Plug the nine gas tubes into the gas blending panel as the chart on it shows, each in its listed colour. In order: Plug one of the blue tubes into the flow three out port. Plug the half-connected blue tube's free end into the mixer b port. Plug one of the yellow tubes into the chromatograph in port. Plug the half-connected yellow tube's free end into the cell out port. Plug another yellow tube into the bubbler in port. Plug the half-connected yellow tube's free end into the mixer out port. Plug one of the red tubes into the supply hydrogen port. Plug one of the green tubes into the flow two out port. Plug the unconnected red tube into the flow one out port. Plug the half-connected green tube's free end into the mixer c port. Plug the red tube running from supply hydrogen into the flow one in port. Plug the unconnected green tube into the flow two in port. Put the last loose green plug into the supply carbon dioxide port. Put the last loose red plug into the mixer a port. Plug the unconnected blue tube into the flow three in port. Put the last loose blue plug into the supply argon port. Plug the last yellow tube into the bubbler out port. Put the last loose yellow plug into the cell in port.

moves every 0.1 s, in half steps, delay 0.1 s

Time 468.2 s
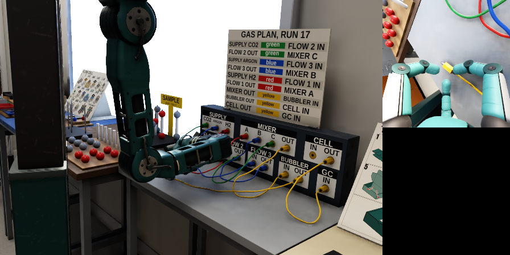C513 R483604546453577543557564448031t500477637i521512636m480512636e467570474

R493520507
hold
hold
Rt500505500i496498501m504498501
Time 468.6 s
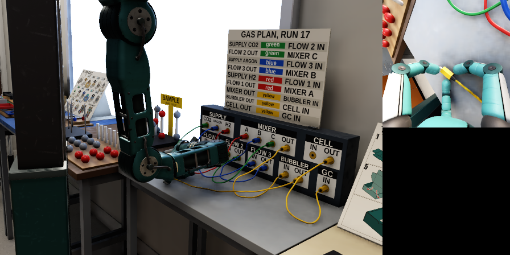C513 R482607547453577543557564448030t500477637i521512636m480511636e466570474

hold
hold
Rt500504500i496497500m504497500
Rt500504500i495497500m505497500
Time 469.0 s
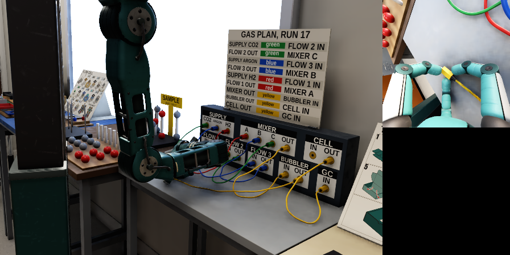C513 R482607547453577543557564448022t500481637i517510637m484509637e466570474

Rt500504500
Rt500504500i500500499m500500499
Rt500505499i500500499m500500499
Rt500500499i497498498m503498498
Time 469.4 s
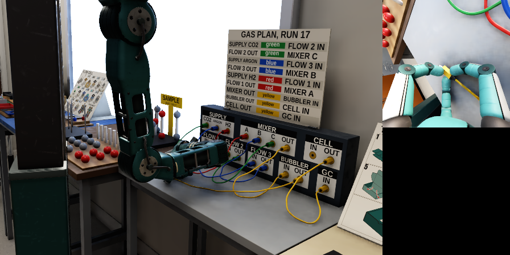C513 R482607547453577543557564448015t500486637i515509637m486508637e466570473

R500502500t500501498i494496497m506496497
Rt500502497i491495495m509495495
Rt500504496i490494493m511494493
hold
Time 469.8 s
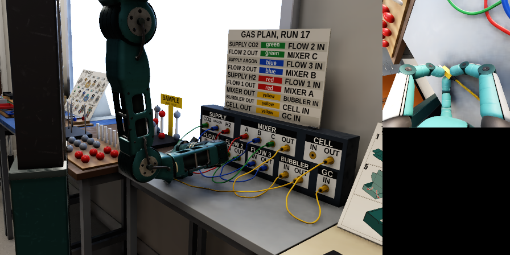C513 R482607547453577543557564448013t500489634i515508637m486508637e466570474

Rt500502499
R501498501
R500490503
R499480501
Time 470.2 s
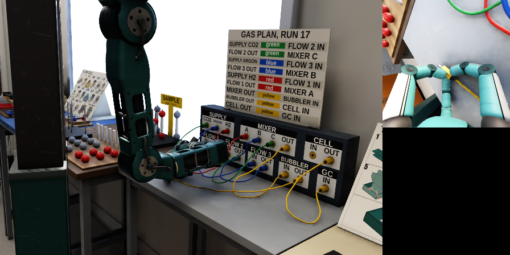C513 R482606547453577543557564448011t500491633i515508637m486508637e466570474

R500474500
R501478499
R500488500
hold
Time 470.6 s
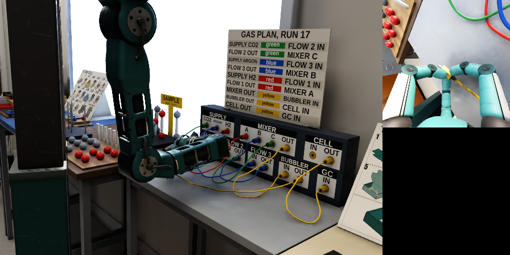C513 R482602547453577543557564448011t500491633i515508637m486508637e466570473

hold
hold
R509474498500502500500
R522448494500506500500
R539432484500520500500
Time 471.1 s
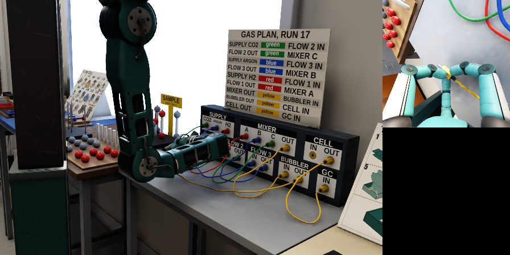C513 R483598547453577544556564447011t500491633i515508637m486508637e467570474

R557428474501534501500
R569432466501546501500
R575442461501554499500
R579452457501556499500
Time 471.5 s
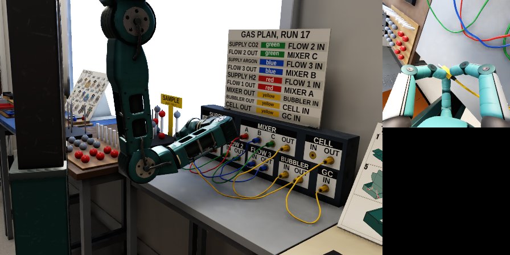C513 R496583541467576556539565435011t500491633i515508637m486508637e464570471

R583460455501558499500
R588466457501558499500
R589472456501558499500
R592476456501560499500
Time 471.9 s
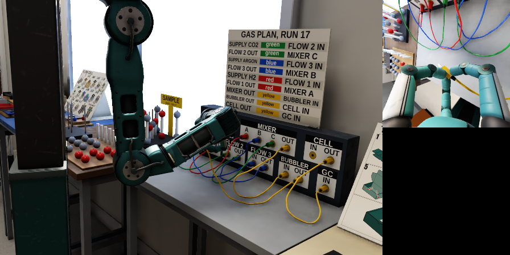C513 R515575532494575565509566425011t500491633i515508637m486508637e461570469

R593478455500560500500
R593482455500558500500
R593484455500558497500
R595488456500556497500
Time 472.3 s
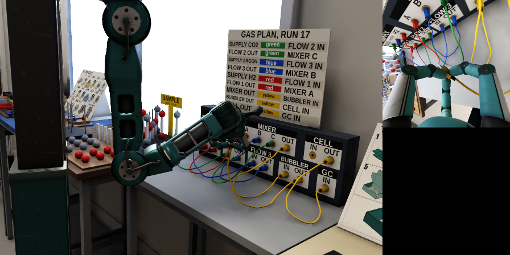C513 R536570522522575563476566429011t500491633i515508637m486508637e462570469

R596492458500552497500
R597498459500548497500
R597504459500548497500
R600510465499546499500
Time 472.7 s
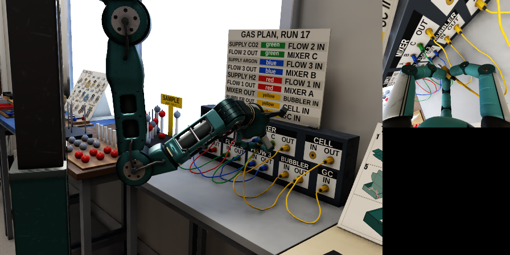C513 R557568512544574551453567443011t500491633i515508637m486508637e467570469

R601518475500542500500
R595530499499534499500
R584538519499526499500
R566532530499516499500
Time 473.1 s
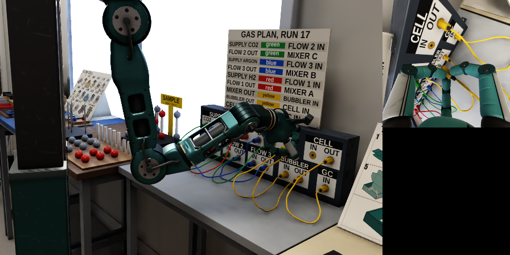C513 R578573508556574537439567459011t500491633i515508637m486508637e476569471

R546520528
R524510518499502499500
hold
R499500501
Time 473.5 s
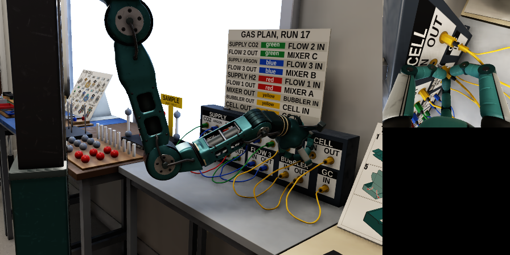C513 R587577513558574534437567462011t500491633i515508637m486508637e481568473

hold
hold
R504502504502490496500
R508502509505480493500
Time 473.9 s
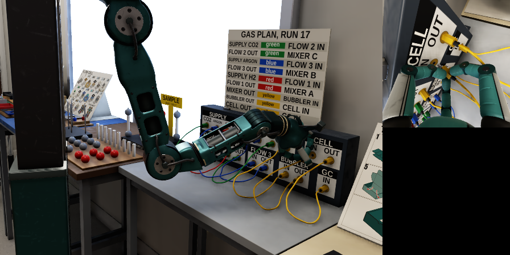C513 R586577513558574535437568461011t500491633i515508637m486508637e481568473

R509500508
R508500506
R508500509500498500500
R507498507501498499500
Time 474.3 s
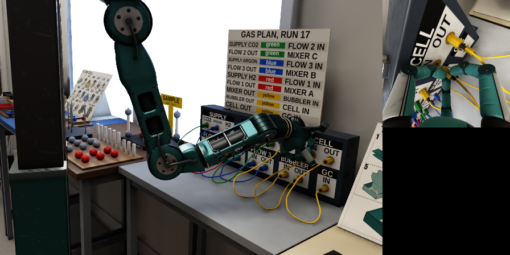C513 R588577515557571541442570458011t500491633i515508637m486508637e483567473

R504496504508498491500
R503494503515498481500
R503492503520498474500
R504492502520498477500
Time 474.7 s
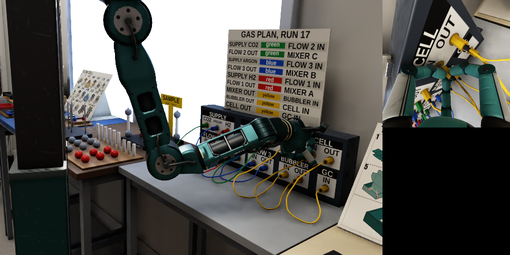C513 R589576516562563547450578462011t500491633i515509637m486508637e480568472

R507494502512500487500
R508496503505500493500
R508498506
hold
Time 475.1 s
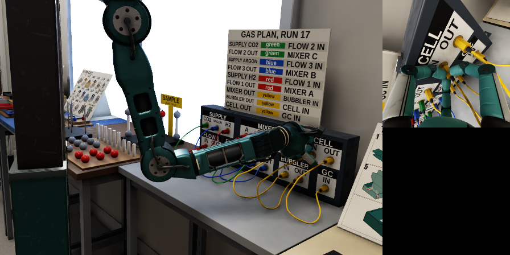C513 R590575516567553551458584467011t500491633i515508637m486508637e479568471

Rt500501500i489494493
R505498503
hold
Rm511493492
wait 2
Rt500498501i491495495m509495494
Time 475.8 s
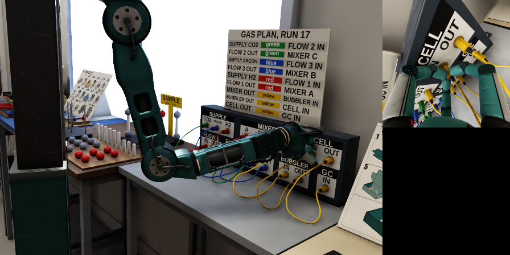C513 R590575516567553551458585468010t500492633i515508637m486508637e479568471

R503498503t500493503i497498498m503499497
R501498501t500488504i502501500m497502499
Ri503502500m496502499
R500502503504496489500m496502499
R499506501506492476500
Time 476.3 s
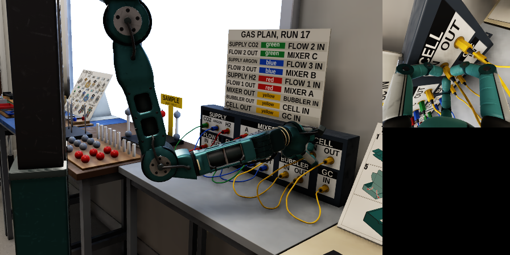C513 R590575517568552552459585468021t500481636i516510637m484509636e479568471

R497508497506492468500t500499500
R499506496506492465500m500500501
R500506497508492464500
R501504499508494464500i500500499m501500500
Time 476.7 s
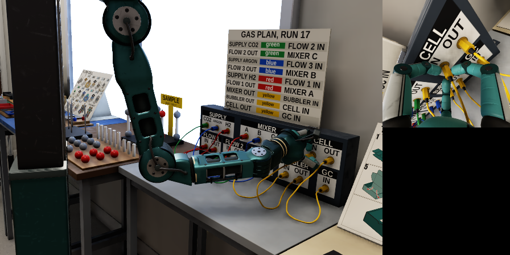C513 R589576516574533558482594470024t500480636i518510637m482511636e478568471

R500504497506496465500
R500504497506496465500
R500502497506498476500
hold
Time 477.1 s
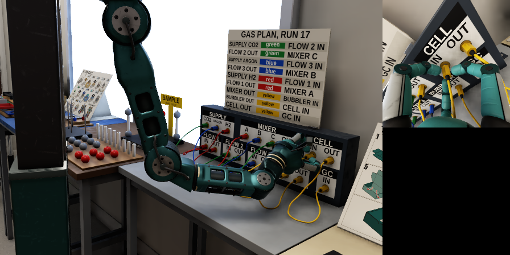C513 R589576516578510562507596475024t500480636i518510636m482510636e483567471

R501500501
Rt500501500i499500500m501499500
Rt500505500i496498500m504498500
hold
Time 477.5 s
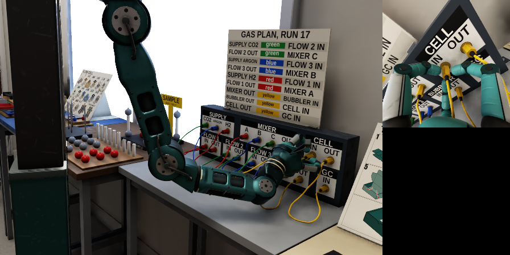C513 R589576516578509562509596475023t500481636i517510636m483510636e483567471

Rt500504500m504498500
Rt500504500i496498500m504498500
Rt500504500i496498500m504498500
Rt500499500i496498500m499500500
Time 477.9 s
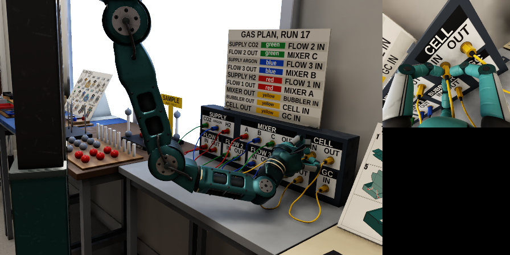C513 R589576516578509562509596475014t500486637i514508636m487508637e483567471

Rt500505496i493496495m508495494
Rt500513491i484491487m517490486
Rt500519485i477487477m524486477
hold
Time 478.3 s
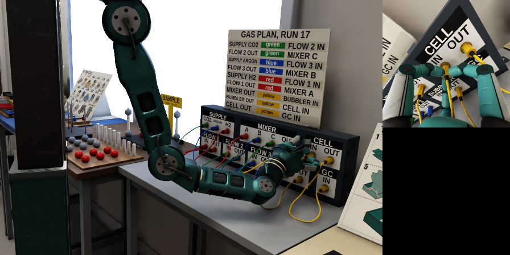C513 R589576516578509562509596475011t500487636i512507636m488507636e483567471

R503502500
R504502502
R507502505
R509502508
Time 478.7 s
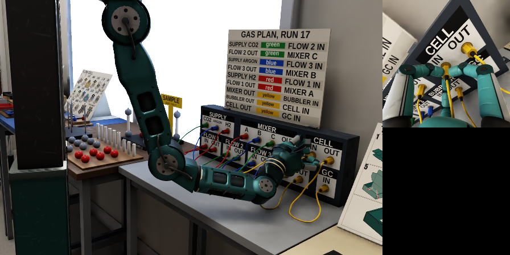C513 R589576516578509562509596475011t500487636i512507636m488507636e484567471

R512504508
R515504511500498500500
R518504514
R519504515499500499500
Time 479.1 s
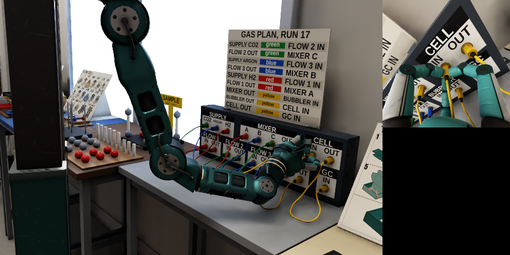C513 R590576516578508562509597476010t500487636i512507635m488507635e486566471

R519504515499500499500
Ri478487479m523487479
R509502508t500513490i482490485m518489485
R505502503t500502496i494497494m506497494
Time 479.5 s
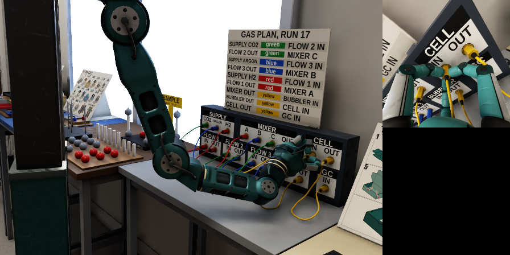C513 R591576517578507562510597476010t500487636i512507635m488507635e486566471

R504502502t500492501i506503500m494503500
R501502501t500489502i509505501m491505501
R499500499t500489503i510506503m490506503
Rt500495501i508505502
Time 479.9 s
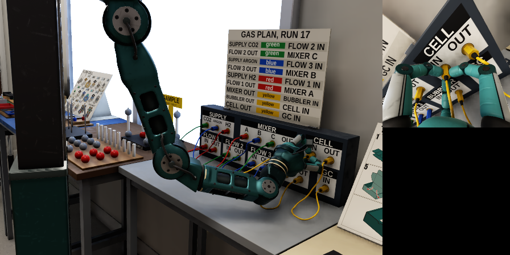C513 R591576517578508562510596475024t500479637i517510635m483510635e486566471

R497500497i506503502m498501501
Rt500501499i504502501
hold
hold
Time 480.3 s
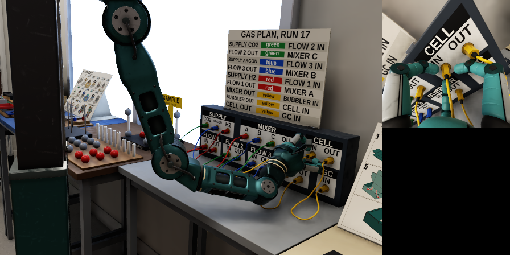C513 R591576517578508562510596475033t500476637i523513637m479512637e486566471

R485496486i500500499
R468492473i499500500
R450478459i499499500
R440462454497498500500t500496500i501501500m497502500
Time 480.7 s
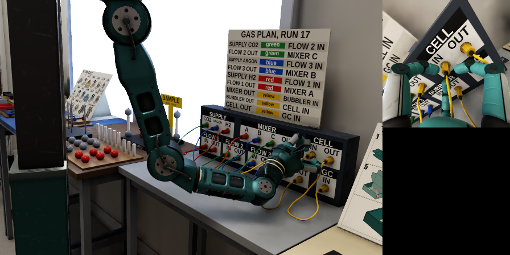C513 R586575513578508562510596475033t500477636i523513637m480512637e478569469

R440454465483490502500t500495500m496502499
R444454482466480504500
R442462498456476504500m498501500
R437470508450474507500
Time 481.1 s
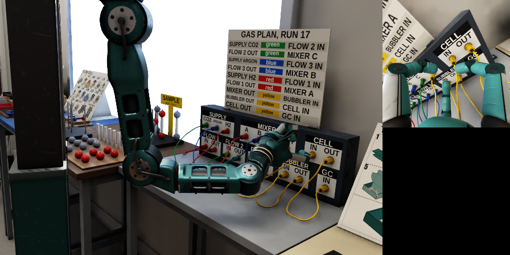C513 R573566507572521567511591460039t500472636i524514637m476514636e467570468

R433476511448474508500
R431480513448472508500
R430482517448472508500
R431480518447472507500
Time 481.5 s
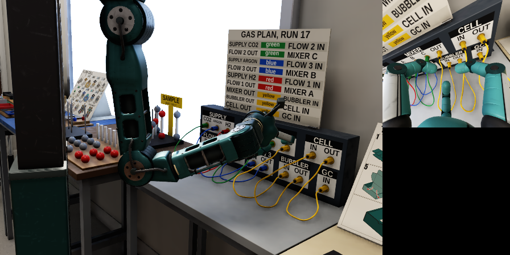C513 R558562510556550565518570431040t500472636i524514637m476514636e468570468

R434482519450472507500
R435482517456474507500
R441484515468482507500
R451488514481490503500
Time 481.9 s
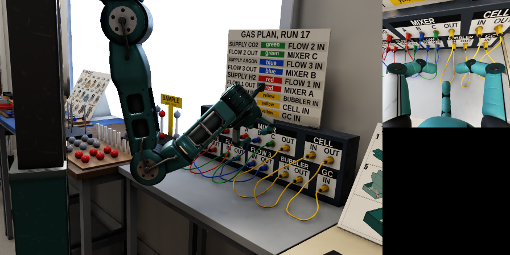C513 R543558513543574552529544415040t500472636i524514637m476514636e476569469

R471494510
R490498504
hold
hold
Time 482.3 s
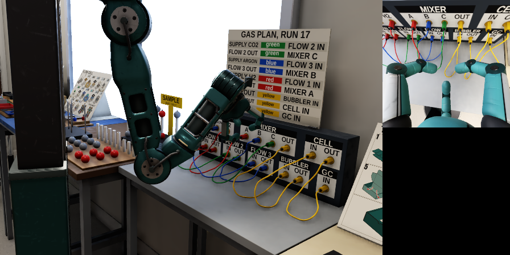C513 R538557514541577549531539413040t500472636i524514637m476514636e476569469

hold
hold
hold
hold
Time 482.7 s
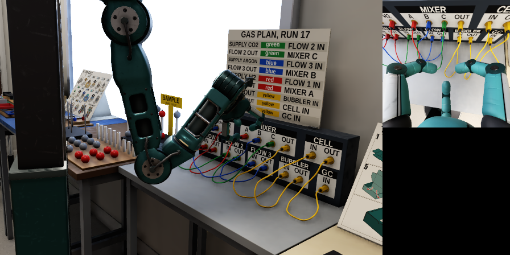C513 R538557514541577550531539413040t500472636i524514637m476514636e476569469

hold
hold
hold
hold
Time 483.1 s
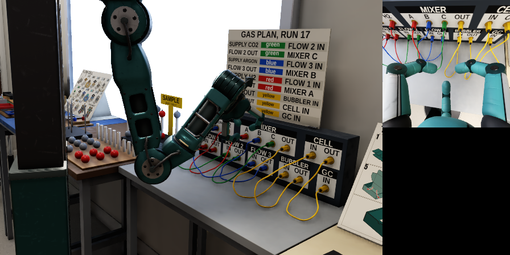C513 R538557514541577550531539414040t500472636i524514637m476514636e476569469

hold
hold
hold
hold
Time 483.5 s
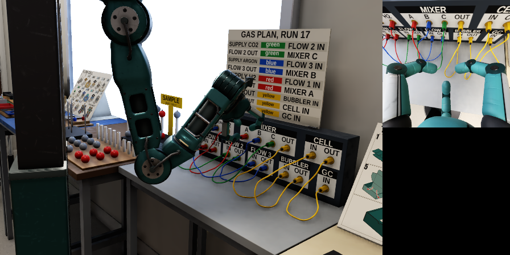C513 R538557514541577550531539414040t500472636i524514637m476514636e476569469

done
